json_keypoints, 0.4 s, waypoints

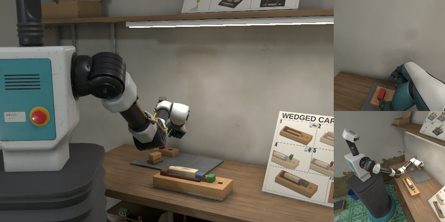R 695 -350 892, 35 52 -78, 83 -55 0, 34, tips 15 13 124, 15 81 125, 6 44 74, -10 40 66, -22 39 60. Base. Camera -1010 -322 1374, 98 -2 -21, -2 -100 -2
{"arm": {"points": [653.2, -412.0, 986.2, 672.2, -334.6, 892.4, 717.5, -364.8, 892.5], "thumb": [15.3, 12.8, 124.0], "index": [14.9, 80.8, 125.1], "middle": [6.5, 43.6, 74.1], "ring": [-9.6, 40.1, 66.0], "little": [-21.6, 39.4, 59.9]}, "base": [0.0, 0.0, 0.000]}

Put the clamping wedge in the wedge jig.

{"arm": {"points": [664.8, -394.4, 947.0, 688.2, -319.9, 853.2, 724.5, -344.1, 853.3], "thumb": [15.4, 20.7, 124.1], "index": [15.5, 72.6, 125.2], "middle": [5.5, 43.5, 74.1], "ring": [-10.6, 40.1, 65.9], "little": [-20.6, 39.4, 59.9]}, "base": [0.0, 0.0, -0.001]}
